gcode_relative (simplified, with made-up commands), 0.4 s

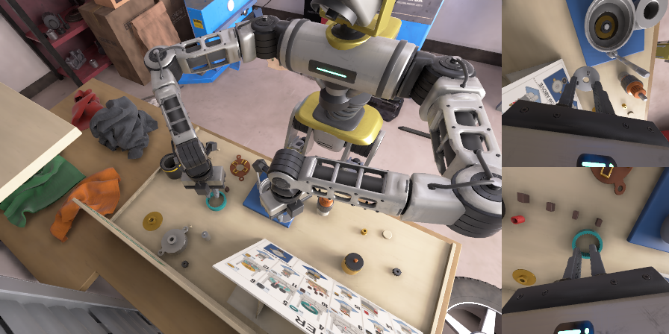R 441 -193 906, 0 0 -100, -52 86 0, 16. L 405 45 975, 0 0 -100, -89 46 0, 31. Base. Camera 628 167 1586, -40 -38 -83, -55 83 -11

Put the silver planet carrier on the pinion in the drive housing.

T2 G91 G1 X-33.4 Y-65.7 Z2.0 A0.1 B-0.1 C0.8 S18.9
